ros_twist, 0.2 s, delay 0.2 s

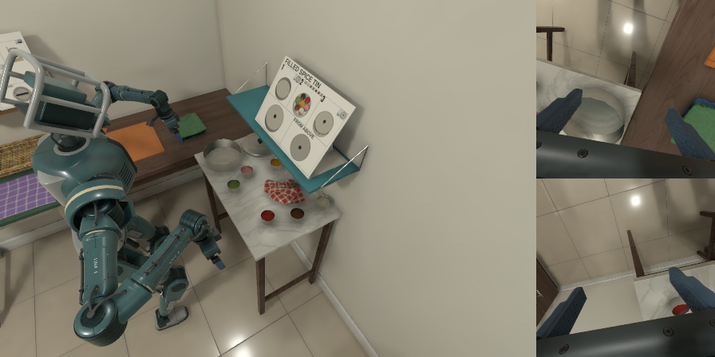R 302 -388 204, 17 0 -99, 0 100 0, 110. L 370 276 198, 12 -5 -99, -9 99 -6, 110. Base. Camera 229 -876 1084, 33 58 -74, 87 -48 1

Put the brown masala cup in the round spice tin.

right_twist: {linear: {x: 0.000, y: 0.000, z: 0.000}, angular: {x: 0.00, y: 0.00, z: 0.00}}
right_gripper: {position: 0.110}
left_twist: {linear: {x: 0.008, y: -0.034, z: 0.006}, angular: {x: 0.09, y: -0.09, z: -0.08}}
left_gripper: {position: 0.110}
cmd_vel: {linear: {x: 0.000, y: 0.000}, angular: {z: 0.00}}
